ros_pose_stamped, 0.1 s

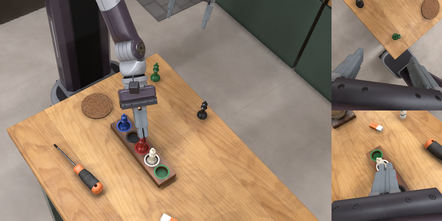R 589 -215 103, 68 -28 -68, -39 -92 -1, 3. L 399 74 223, 11 -29 -95, -77 -63 11, 94. Camera 1082 -602 1084, -43 40 -81, 60 79 7
right_pose: {position: {x: 0.5887, y: -0.2152, z: 0.1029}, orientation: {x: 0.898, y: -0.183, z: 0.393, w: 0.075}}
right_gripper: {position: 0.0031}
left_pose: {position: {x: 0.3994, y: 0.0739, z: 0.2233}, orientation: {x: 0.896, y: -0.417, z: 0.111, w: 0.110}}
left_gripper: {position: 0.0940}

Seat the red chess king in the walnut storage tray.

right_pose: {position: {x: 0.5886, y: -0.2148, z: 0.0975}, orientation: {x: 0.898, y: -0.183, z: 0.393, w: 0.075}}
right_gripper: {position: 0.0000}
left_pose: {position: {x: 0.3993, y: 0.0738, z: 0.2235}, orientation: {x: 0.895, y: -0.417, z: 0.112, w: 0.110}}
